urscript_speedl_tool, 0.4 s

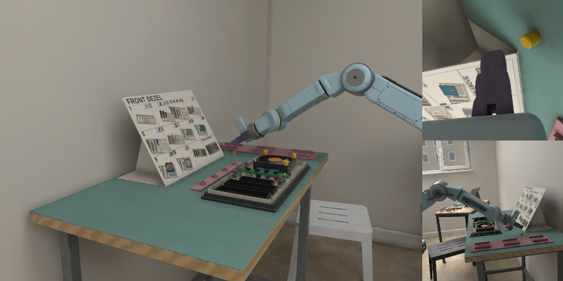R 94 297 1377, -75 53 41, 46 85 -25, 0. Base. Camera 352, 0 21 98, 100 0 0

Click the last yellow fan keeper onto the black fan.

speedl(in_tool([-0.005, 0.005, 0.000, -0.65, 0.01, 0.71]), a=5)
rq_move(202)
set_base([0.000, 0.000, 0.000])
